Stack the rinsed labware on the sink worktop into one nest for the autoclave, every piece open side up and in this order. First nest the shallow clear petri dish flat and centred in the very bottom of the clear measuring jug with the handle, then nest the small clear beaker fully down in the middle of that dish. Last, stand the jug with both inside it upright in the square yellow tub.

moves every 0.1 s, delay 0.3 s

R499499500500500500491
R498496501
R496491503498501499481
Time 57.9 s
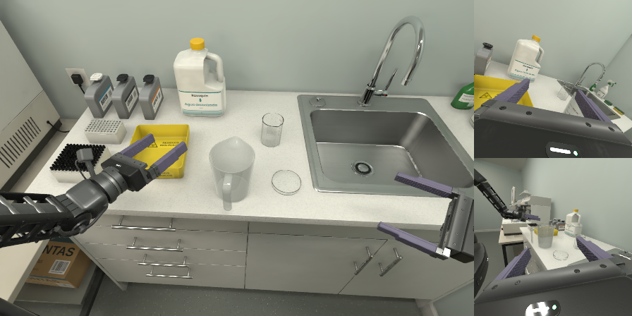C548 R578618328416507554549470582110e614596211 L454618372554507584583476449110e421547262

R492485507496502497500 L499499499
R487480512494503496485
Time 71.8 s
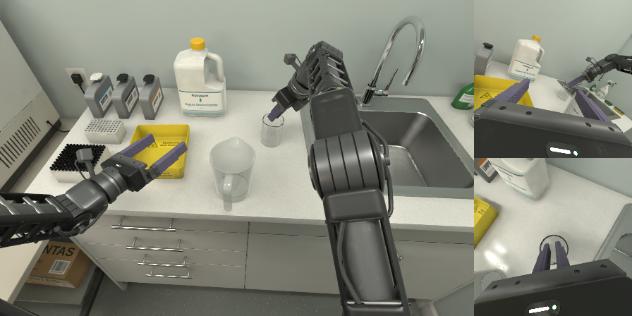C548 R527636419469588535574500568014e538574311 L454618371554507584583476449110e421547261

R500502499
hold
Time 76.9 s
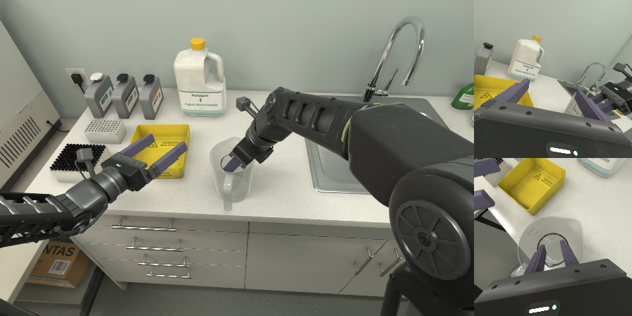C548 R496638366462588527557500582035e543545273 L454618371554507584583476449110e421547261

hold
hold
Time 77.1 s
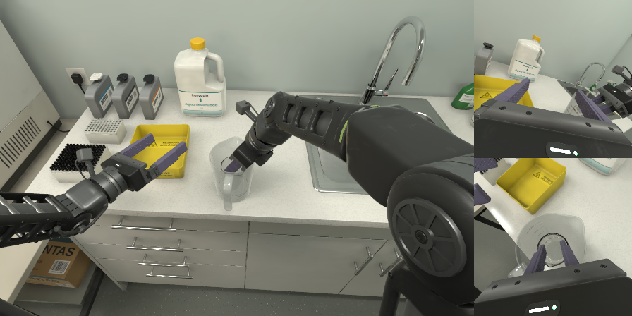C548 R496639366462588527557500582035e543545273 L454618371554507584583476449110e421547261

R501499499500500500490
hold
hold
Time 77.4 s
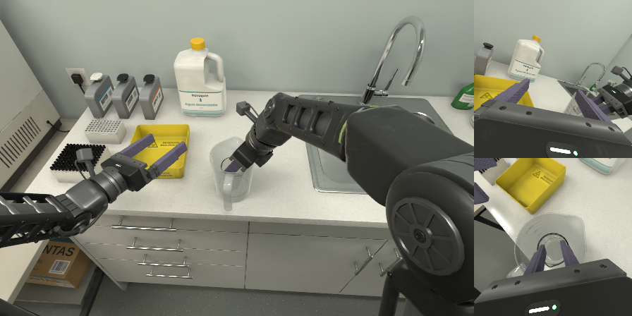C548 R496639367462588527557500582035e543545273 L454618372554507584583476449110e421547262

hold
R500500499500500501497
hold
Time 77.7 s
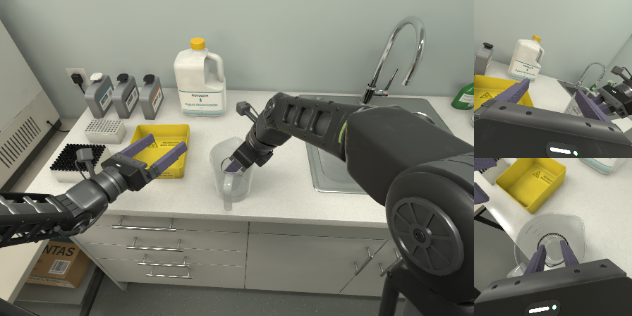C548 R496639367462588527557500582031e543545273 L454618372554507584583476449110e421547262

hold
hold
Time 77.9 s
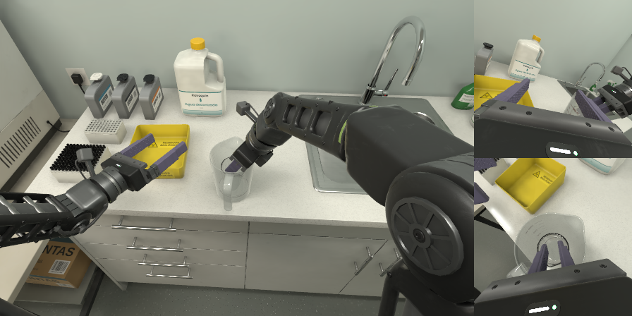C548 R496639367461588527557500582024e543545274 L454618372554507584583476449110e421547262

R501494498 L503499497500501501493
R502488498 L506498494499502503485
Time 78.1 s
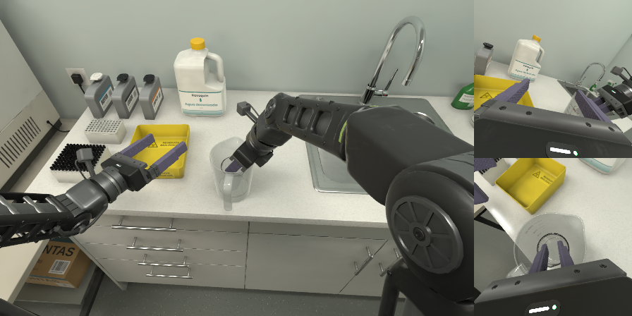C548 R496639367461588527557501582024e543545274 L454618372554507584583476449110e421547262

R503479497 L510495490498504506500
R504472497500500500507e502496489 L514493486497505509474
